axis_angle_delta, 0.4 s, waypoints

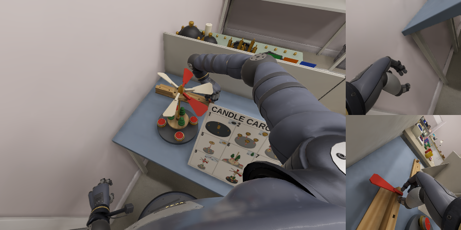R 524 -401 817, -17 8 -98, -73 -68 7, 7, tips 15 31 124, 16 62 125, 6 43 74, -10 40 66, -22 39 59. L 310 200 687, 26 2 -97, -96 -8 -26, 30, tips 15 -24 124, 23 -69 125, 7 -69 125, -10 -40 66, -21 -39 60. Base. Head -21 55. Camera 117 -26 1419, 53 -21 -82, -36 -93 0

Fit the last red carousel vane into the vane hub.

right position: 0.0 0.0 0.0; gripper: 0.0; thumb: 0.0 0.7 0.0; index: 0.0 -0.6 0.0; middle: 0.0 0.0 0.0; ring: 0.0 0.0 0.0; little: 0.0 0.0 0.0
left position: 0.0 0.0 0.0; thumb: 0.0 0.0 0.0; index: 0.0 0.0 0.0; ring: 0.0 0.0 0.0; little: 0.0 0.0 0.0
head: 0.2 0.0
